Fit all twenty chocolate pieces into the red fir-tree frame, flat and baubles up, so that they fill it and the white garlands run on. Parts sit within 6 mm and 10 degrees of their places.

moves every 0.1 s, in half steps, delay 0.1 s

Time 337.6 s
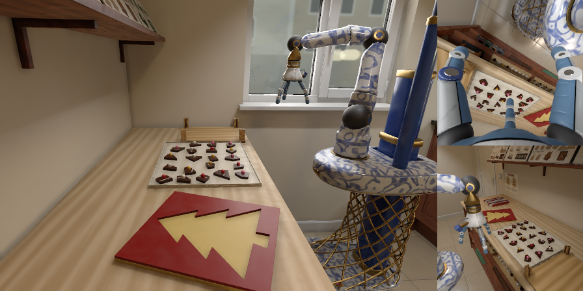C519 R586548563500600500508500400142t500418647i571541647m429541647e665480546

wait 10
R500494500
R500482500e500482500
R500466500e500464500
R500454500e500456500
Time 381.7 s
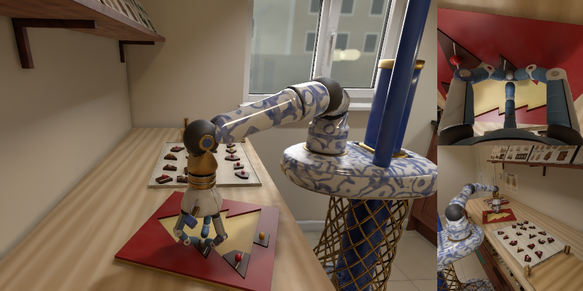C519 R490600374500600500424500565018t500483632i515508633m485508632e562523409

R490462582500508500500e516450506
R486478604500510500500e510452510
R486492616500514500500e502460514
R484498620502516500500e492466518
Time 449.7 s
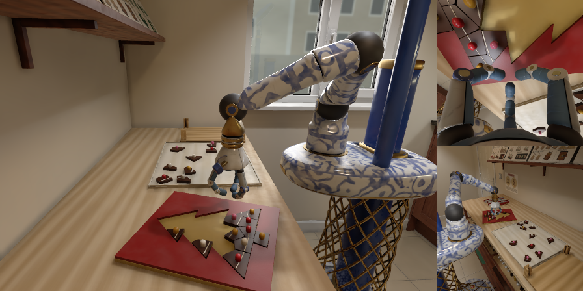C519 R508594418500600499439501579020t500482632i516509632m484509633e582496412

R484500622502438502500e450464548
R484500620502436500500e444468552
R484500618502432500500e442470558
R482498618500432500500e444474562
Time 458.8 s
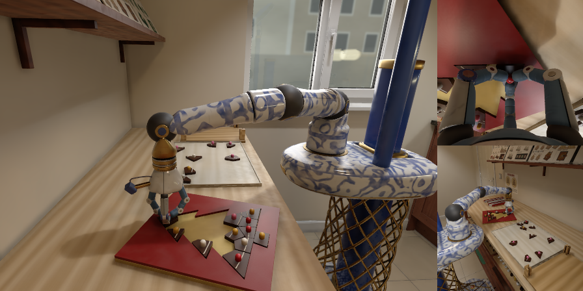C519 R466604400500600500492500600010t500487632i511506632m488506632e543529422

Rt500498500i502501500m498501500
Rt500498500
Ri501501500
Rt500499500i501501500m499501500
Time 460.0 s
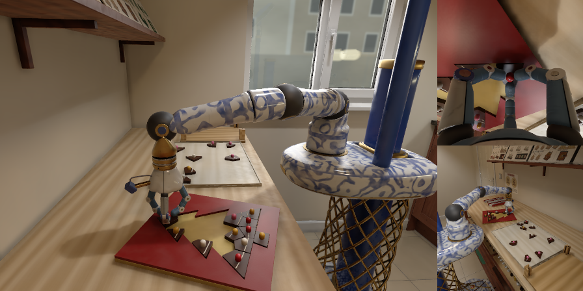C519 R466602401500600500492500600018t500483632i514508632m485508632e544528422

R508462584e522456492
R508478608500504500500e518456498
R508492620500504500500e508464506
R508500624502506500500e498470514
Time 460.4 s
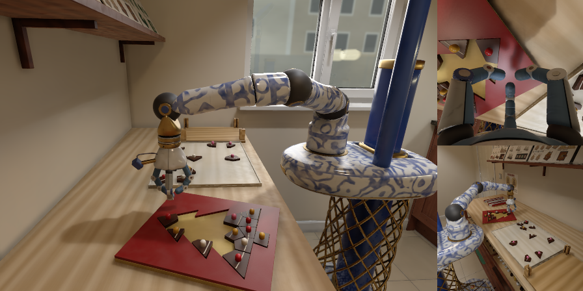C519 R467594417500600499494501600019t500482632i515509632m485509633e548518421

R510500624502506500500e492474518
R510500624502506500500e484478524
R508500624502506500500e478482530
R508500624502506498500e474486536
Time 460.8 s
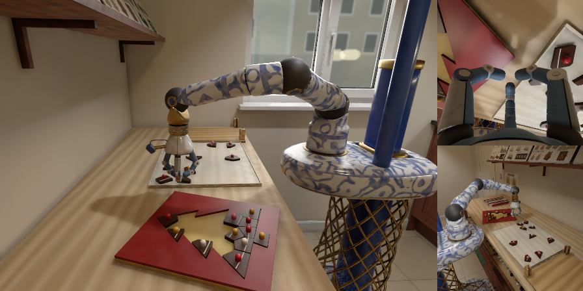C519 R469594444499600499499501600019t500482632i515509632m485509633e546512425

R508500624502506498500e470490540
R508500622502506500500e468492542
R508500622500506500500e466494548
R508500622500504500500e464496554
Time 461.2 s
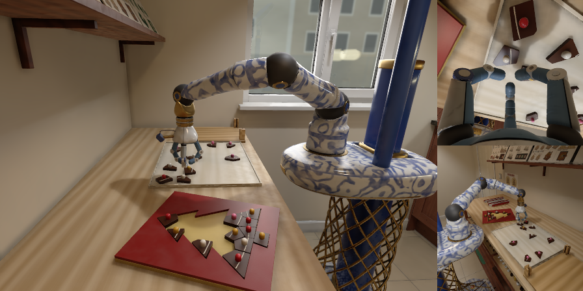C519 R471594472500600500503500600019t500482632i515509632m485509633e540509434

R508500622502504500500e466498558
R508498618502506500500e466502560
R508500612e468504562
R506502600500502500500e472506558
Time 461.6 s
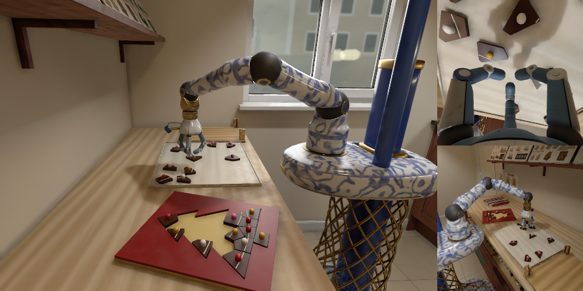C519 R473594499500600500507500600019t500482632i515509632m485509633e532508447

R506506582500502500500
R504516552502502500500
R502522524
R500516508
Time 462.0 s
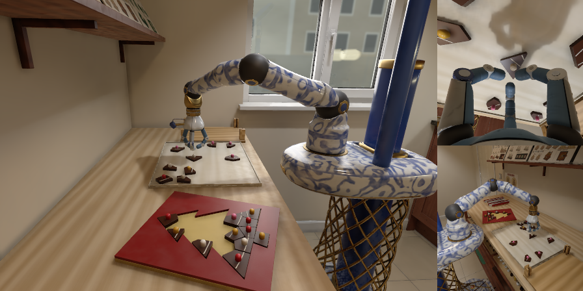C519 R474596516501600500509500600019t500482632i515509632m485509633e526510458

hold
hold
hold
hold
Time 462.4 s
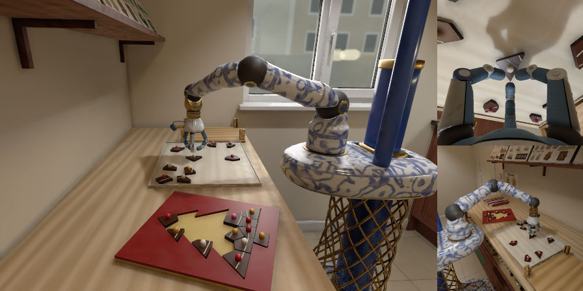C519 R474598518500600500509500600019t500482632i515509632m485509633e526511459

R498512500
R498524498
R498528498
R500524500
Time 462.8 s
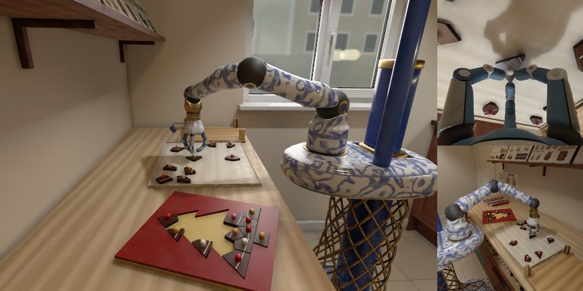C519 R474600517500600500509500600019t500482632i515509632m485509633e525513459

R500516502
R500510500
hold
hold
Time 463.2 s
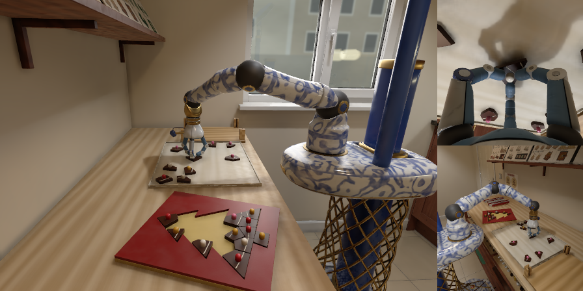C519 R474605517500600500509500600019t500482632i515509632m485509633e524514459

Rt500503500i498499500m502498500
Rt500505500i496498500m504497500
Rt500505500
Rt500504500i496497500m504498500
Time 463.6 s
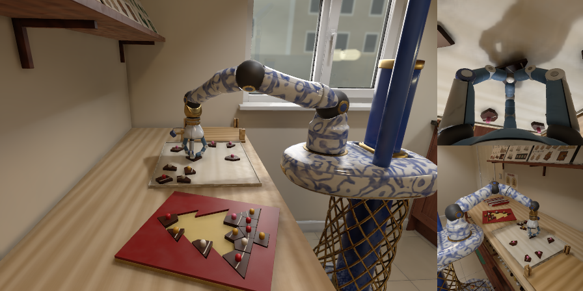C519 R474605517500600500509500600013t500486632i513508632m487507633e524514459

Rt500499500i500499500m501500500
Rt500501499i498498498m503498498
Rt500503497i495497496m506497495
Rm505497496
Rt500504498m505497497
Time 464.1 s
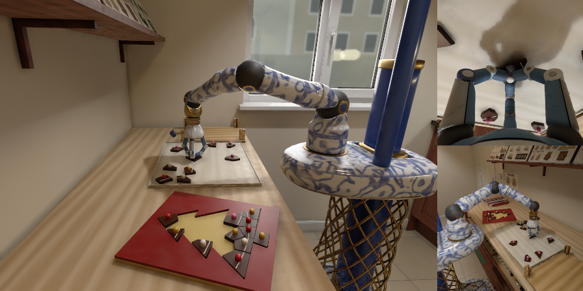C519 R474605517500600500509500600010t500487632i512507632m489506632e524514459

hold
hold
R500474498
R502452488e512476488
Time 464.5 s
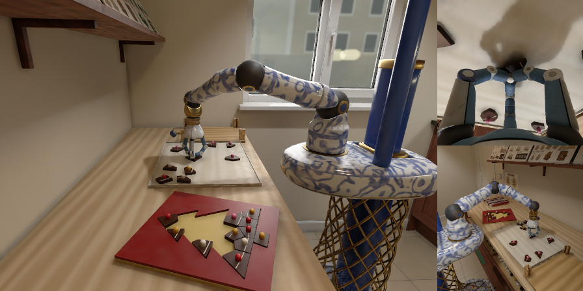C519 R474605517500600500509500600010t500487632i512507632m489506632e524514459

R512450456500498500500e524470462
R518458422500496500500e538466438
R524474398500494500500e546470426
R528492388500492498500e550478422
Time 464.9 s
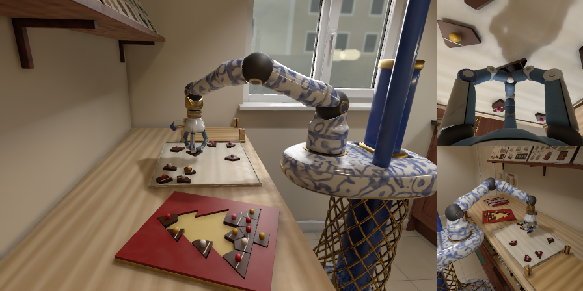C519 R476595508500600500507500600010t500487632i512507632m489506632e530508451

R528498384500492498500e554484424
R528500384500492498500e558486430
R528500386500490500500e560490434
R528500386498490500500e560492440
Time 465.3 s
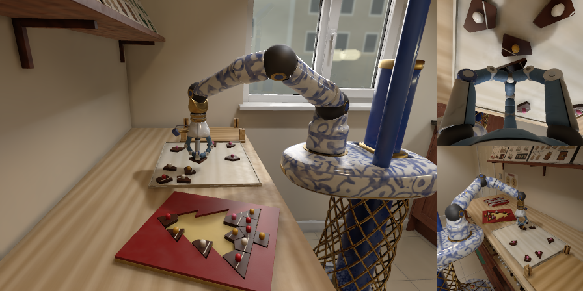C519 R482594482500600501501499600010t500487632i512507632m489506632e542503434

R528500384498490498500e560492448
R528500384500490498500e560496452
R528498386500492498500e560498456
R528498386498492498500e556502460
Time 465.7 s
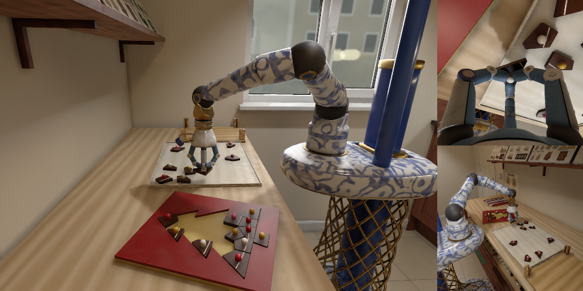C519 R488594456500600501493499600010t500487632i512507632m489506632e556502422

R528500386498492500500e554506464
R528500386500492500500e552508468
R526500388500492500500e546510472
R524500394498492500500e540512476
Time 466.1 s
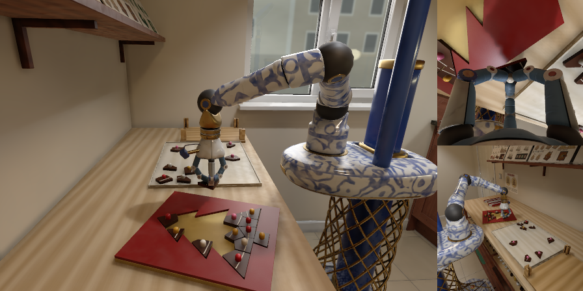C519 R494593431500600501487499599010t500487632i512507632m489506632e569503413

R522502408498494500500
R518504426
R512514454498498500500
R506522476
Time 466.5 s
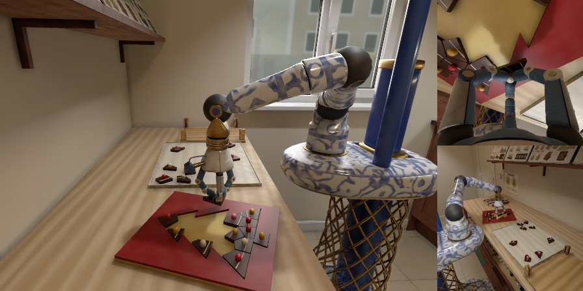C519 R499594410500600501483499599010t500487632i512507632m489506632e576506409

R500514492
hold
R500500502
hold
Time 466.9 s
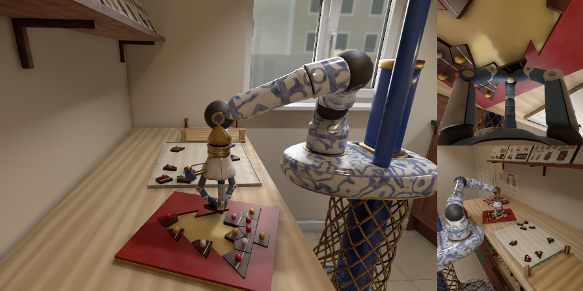C519 R499597407500600500482500598010t500487632i512507632m489506632e577508408

R500500500
R500508500498500502500
R502516500496500504500
R502518500
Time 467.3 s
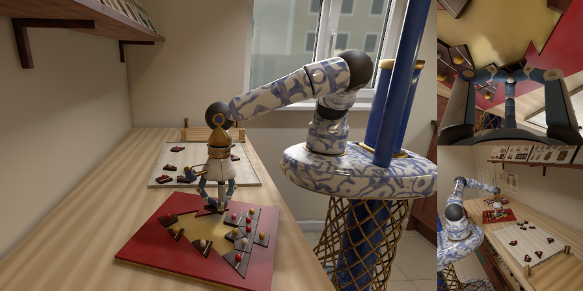C519 R499599407499600499482501598010t500487632i512507632m489506632e577508408

R500516500
R498514500
R500514500
R502512502
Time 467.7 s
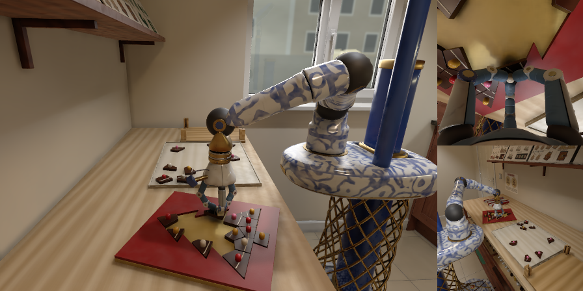C519 R499602407498600498482502598010t500487632i512507632m489506632e576509408

R502508504
R502504504
R504500504t500503498i496499498m503498498
R502500502t500501499i499499499m501499499
